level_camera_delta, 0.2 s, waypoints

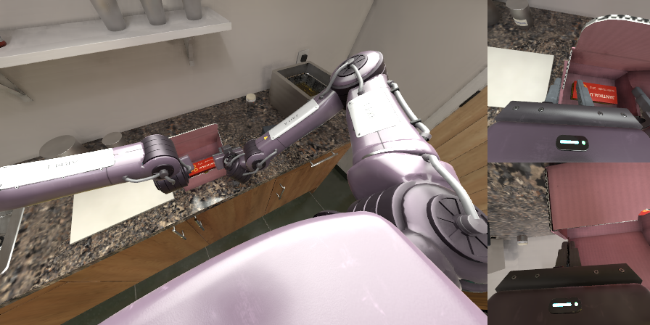R -90 525 443, -37 48 80, -91 -2 -41, 2. L -247 483 340, -35 67 66, 87 -3 49, 30. Base. Camera 630, 0 81 58, 100 0 0

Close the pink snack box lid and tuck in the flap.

R500502500499500500498 L510471481499491493500 B500500500
